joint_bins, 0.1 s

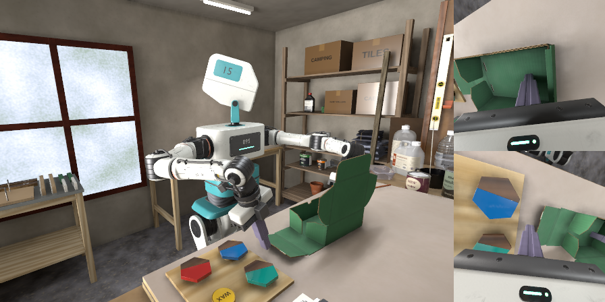R joints 94 55 -88 74 110 -87 20, 538 -309 80, 2 36 -93, -1 93 36, 0. L joints 89 14 -84 57 102 -83 35, 577 25 52, -5 -34 -94, 11 93 -34, 0. Torso joints 355. Base. Camera 956 -791 502, -75 62 -22, 64 77 -3

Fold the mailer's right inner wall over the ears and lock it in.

125 129 128 131 127 133 135 0 128 128 128 128 128 128 128 0 128 128 128 128
